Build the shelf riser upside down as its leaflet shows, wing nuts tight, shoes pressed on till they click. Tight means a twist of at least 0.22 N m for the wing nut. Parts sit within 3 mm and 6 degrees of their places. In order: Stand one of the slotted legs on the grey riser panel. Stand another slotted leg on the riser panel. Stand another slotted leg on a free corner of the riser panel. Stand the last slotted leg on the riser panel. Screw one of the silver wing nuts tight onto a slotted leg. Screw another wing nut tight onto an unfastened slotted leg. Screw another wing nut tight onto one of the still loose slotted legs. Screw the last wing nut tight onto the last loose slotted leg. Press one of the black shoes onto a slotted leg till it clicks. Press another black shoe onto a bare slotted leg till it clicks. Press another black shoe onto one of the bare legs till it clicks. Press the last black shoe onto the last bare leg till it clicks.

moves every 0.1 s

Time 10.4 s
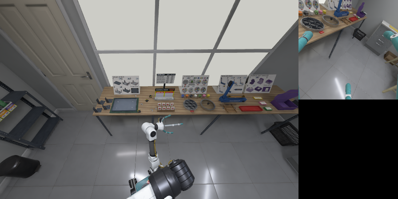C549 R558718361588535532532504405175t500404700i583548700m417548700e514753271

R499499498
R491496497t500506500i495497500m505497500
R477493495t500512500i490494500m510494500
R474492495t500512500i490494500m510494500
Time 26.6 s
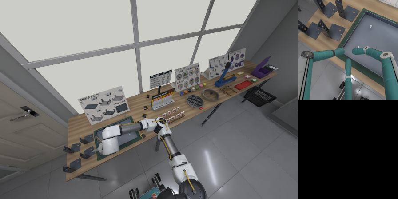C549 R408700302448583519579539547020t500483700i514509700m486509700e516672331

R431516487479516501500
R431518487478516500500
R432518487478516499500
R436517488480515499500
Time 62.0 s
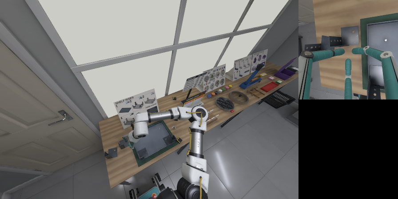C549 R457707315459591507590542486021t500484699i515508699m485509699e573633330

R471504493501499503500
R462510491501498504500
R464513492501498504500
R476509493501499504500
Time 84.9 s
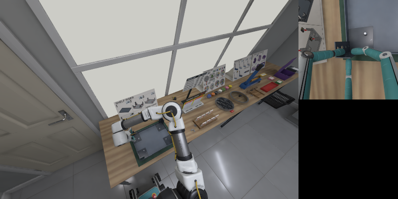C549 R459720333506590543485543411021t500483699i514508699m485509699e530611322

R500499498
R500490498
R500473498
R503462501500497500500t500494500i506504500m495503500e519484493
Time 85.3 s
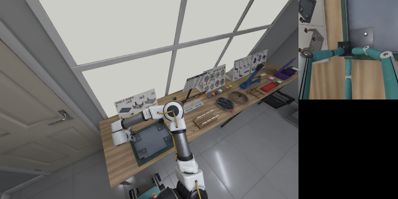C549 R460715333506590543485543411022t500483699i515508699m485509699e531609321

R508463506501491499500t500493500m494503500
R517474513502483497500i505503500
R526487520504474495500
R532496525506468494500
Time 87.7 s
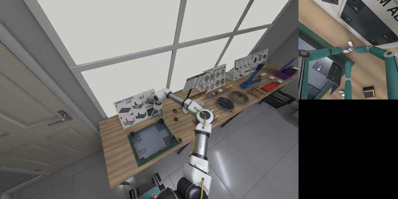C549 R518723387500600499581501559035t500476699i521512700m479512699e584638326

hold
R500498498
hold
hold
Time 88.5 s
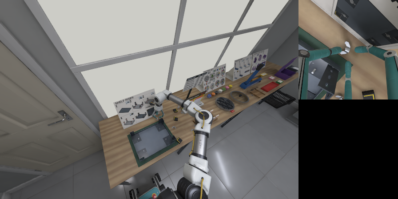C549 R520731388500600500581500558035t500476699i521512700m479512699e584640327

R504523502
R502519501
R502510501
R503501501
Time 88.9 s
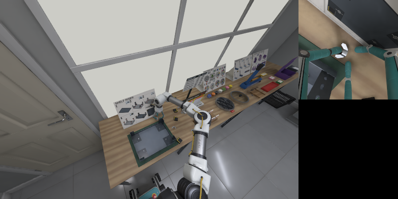C549 R521737389500600500581500558035t500476699i521512700m479512699e584644328

R505494502
R506493502
R505493502
R505494502
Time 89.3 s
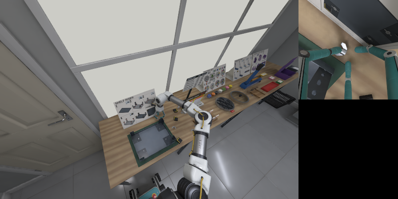C549 R523735391500600500581500558035t500476699i521512700m479512699e585644328

R506494503
R507496504
R507498504
R507499504
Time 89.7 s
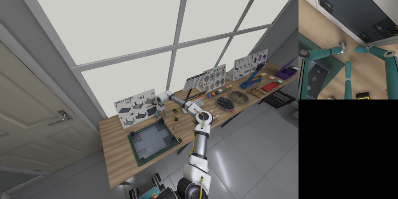C549 R526734393500600500581500558035t500475699i521512700m479512699e585644328

R507499503
R506499503
R500498498
R493496494
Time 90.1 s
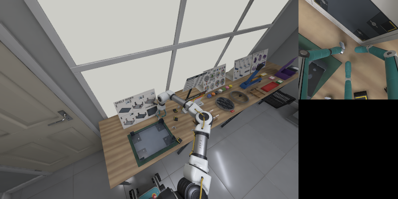C549 R527734394500600500581500558035t500476699i521512700m479512699e586644327

R488495491t500500501
R488494491e495495501
R492495493
hold
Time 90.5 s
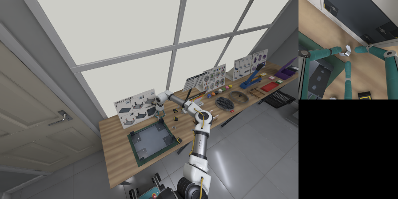C549 R524733391500600500581500558036t500475700i521512700m479512699e585642328

Rt500500499
hold
hold
R501494499500504500500
R503491499500508500500
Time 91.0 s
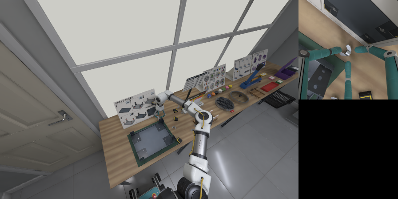C549 R524733391500600500582500557035t500476699i521512700m479512699e585642328

R505497499500512500500
R506506499500513500500
R505515500
R503516500
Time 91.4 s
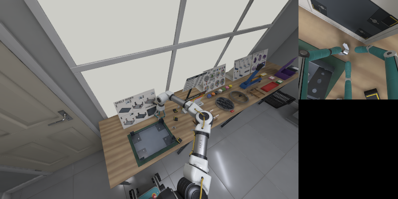C549 R526735392500600500589500545035t500476699i521512700m479512699e586643327

R502509500501501500500e501512502
R503501500e503511501
R505496501
R505495501
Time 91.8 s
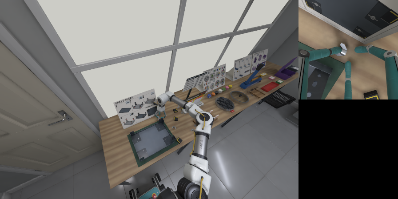C549 R527737392500600500590500544036t500475699i521512700m479512699e587646327

R505494501
R505494501
R505494501
R505495501
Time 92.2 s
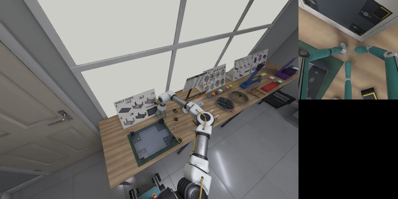C549 R529735393500600500590500544036t500475699i521512700m479512699e588645327

R506496502
R507496503
R508498503
R507499502
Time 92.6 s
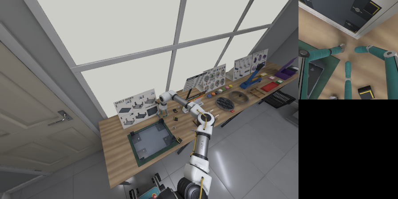C549 R532735395500600500590500544036t500475699i521512700m479512699e589645326

R507499502
R505499501
R499497498
R492495495
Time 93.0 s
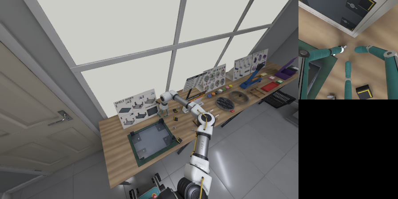C549 R533734395500600500590500544036t500475699i521512700m479512699e589646326

R486494492
R485494491
R489495493
hold
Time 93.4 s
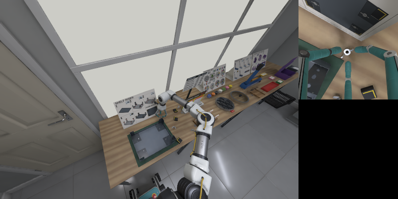C549 R529733393500600501590500544036t500475699i521512700m479512699e588645326

hold
hold
R500501498500512500500
R500503498499524500500
R500504498499529500500
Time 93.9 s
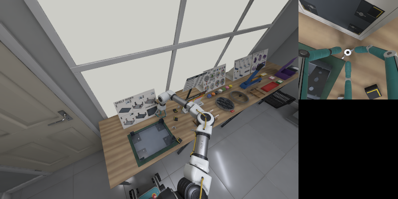C549 R529734393500600500595500532036t500475699i521512700m479512699e588645327

R499504498500525500500
R499507498500518500500
R500511498500511500500t500502500i497499500m502499500
R500509498t500504500i496498500m504498500
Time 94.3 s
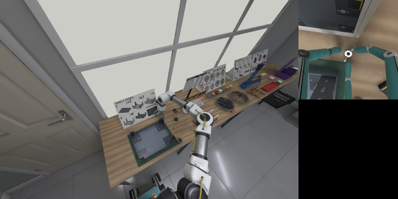C549 R528736392500600499600500508035t500475699i521512700m479512699e587646327

R500504499500502500500i496497500
Rt500504500i496497500m504498500
Rt500504500i496497500m504498500
Rt500504500i496498500m504498500
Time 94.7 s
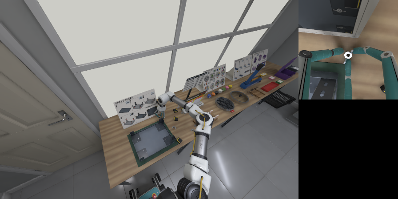C549 R529738392500600499600500505024t500481699i516509700m484509699e587647327

Rt500504500i496498500m504498500
Rt500504500i495498500m504498500
Rt500504500i496498500m504498500
Rt500499500i500500499m500499500
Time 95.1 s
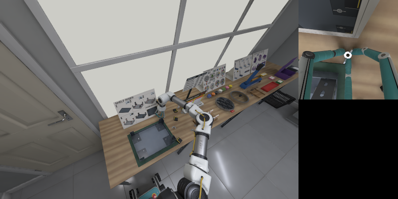C549 R529738392500600499600500505015t500485700i511507700m488507700e587647327

Rt500503499i494496498m505497498
Rt500508497i489493495m510494495
R499498498t500512496i486492494m514492494
R499492498e498496500
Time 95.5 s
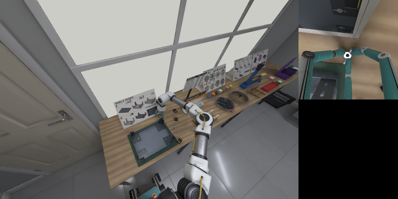C549 R528738392500600499600500505012t500486699i510505699m489507699e587647327

R500486498
R500481499t500510497i487494495
R500482498
R499487499
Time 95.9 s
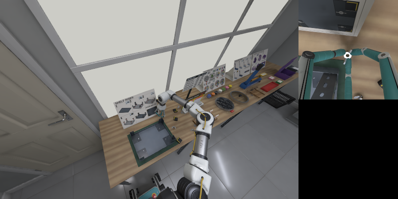C549 R528733393500600499600500505012t500486699i510505699m489507699e587644327

hold
hold
hold
R499481498
R498464496502500500500
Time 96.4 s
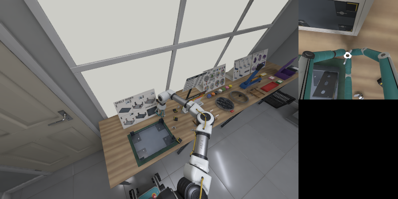C549 R528731392500600499600500505012t500486699i510505699m489507699e587644326

R490455487507501502500
R482461474513502504500
R473474463519502507500m513491495
R467484456523502509500e536496476
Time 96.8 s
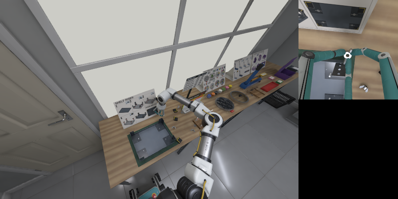C549 R523717387495599514600504504012t500486699i510505699m489507699e596639321

R461492448525503510500
R455495443524503511500
R451497440519503510500
R450498441512502508500e485488507
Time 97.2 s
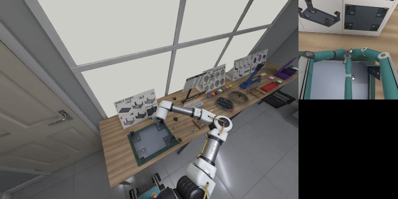C549 R509715372485590540599514503012t500486699i510506699m489507699e603638316

R450499443502502504500e468481516
R450501445493502501500e454480521
R450502448484503498500e446482523
R452505451479502496500e444489522
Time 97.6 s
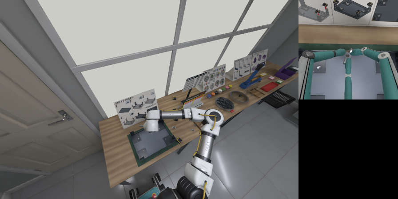C549 R489715349483590540598518500012t500486699i510506699m489507699e587629323

R455510456476502495500e446497520
R461518462475502495500
R473529475478502495500
R486536488482501496500i487495496
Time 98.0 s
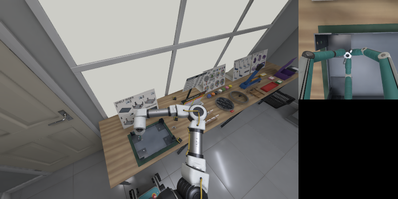C549 R476722334491599512599510492012t500486699i510506699m489507699e569630330

R496528496489500498500
hold
R500502499
hold
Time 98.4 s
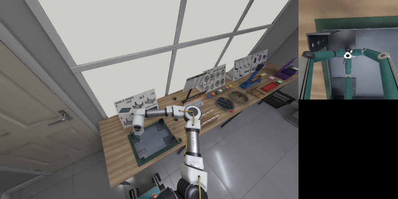C549 R475729332493600502599507491012t500487699i509506699m489507699e566635332

hold
hold
R499502499500501499500
R499505499500501498500
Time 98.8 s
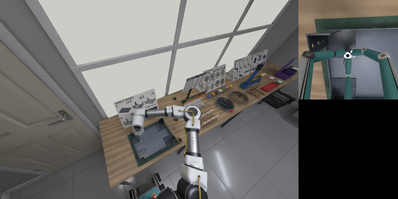C549 R474730333493600502599507491012t500487699i509506699m489507699e566636332

R499508499
R499507499
R499507498
R499506498
